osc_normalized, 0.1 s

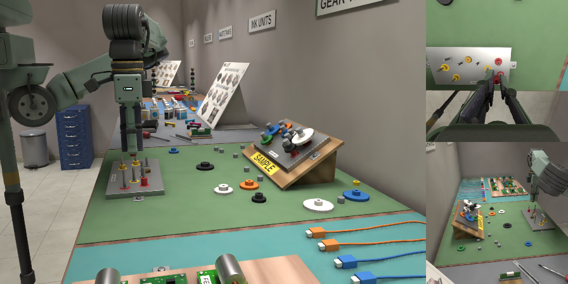R 488 -269 927, 0 0 -100, 0 -100 0, 11. Base. Camera 505 -1003 1102, 21 95 -23, 98 -21 0

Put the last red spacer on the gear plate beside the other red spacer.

[-0.034, -0.017, -0.024, 0.000, 0.000, 0.000, 1.00, 0.000, 0.000, 0.000]
